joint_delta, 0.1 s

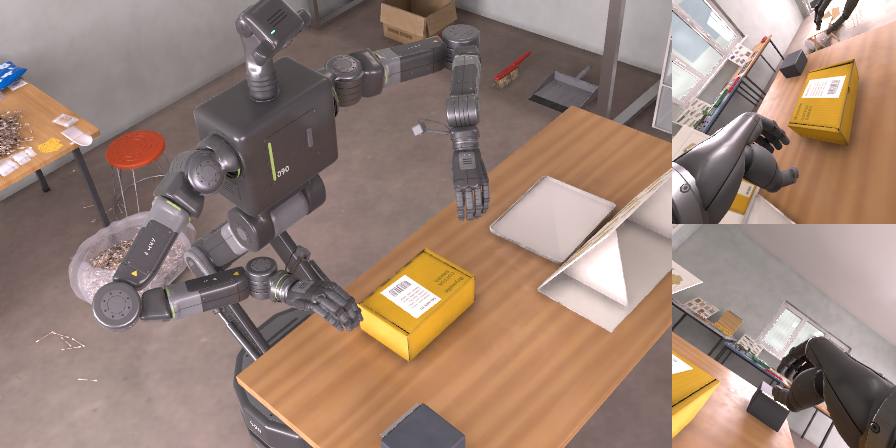R joints 31 68 -64 138 -46 -58 99, 443 -197 166, 81 14 -57, 57 10 82, 20, tips 15 30 124, 21 64 125, 4 64 125, -12 65 121, -27 67 109. L joints 80 73 -76 128 80 -52 11, 408 202 171, 6 -6 -100, -70 71 -9, 37, tips 15 -21 125, 21 -73 126, 4 -73 125, -12 -73 122, -27 -76 109. Torso joints 265. Base. Camera 1272 -872 1381, -58 47 -66, 70 71 -11

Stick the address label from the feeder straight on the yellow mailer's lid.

R517509513520540498478526t500485500i500515500m500514500r500515500l500513500 L520499516500527475498518t500510500i500492500m500492500r500492500l500491500 B500500500
